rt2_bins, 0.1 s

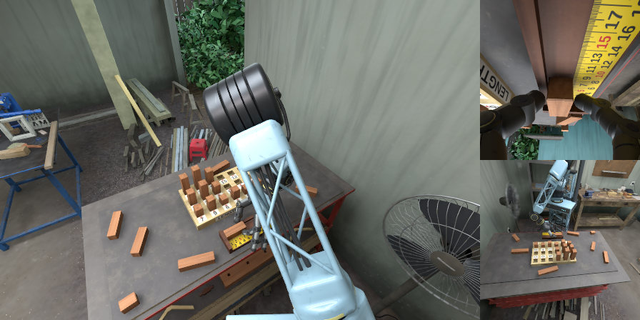R 509 185 60, -32 55 -77, -87 -50 0, 38, tips 0 -32 175, 30 116 164, 0 29 177, -30 113 166. Base. Camera 26 202 822, 76 -1 -65, -2 -100 0

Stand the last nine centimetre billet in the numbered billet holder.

0 129 127 128 130 129 128 190 128 128 128 128 128 128 128 129 129 128 129 126 128 128 128
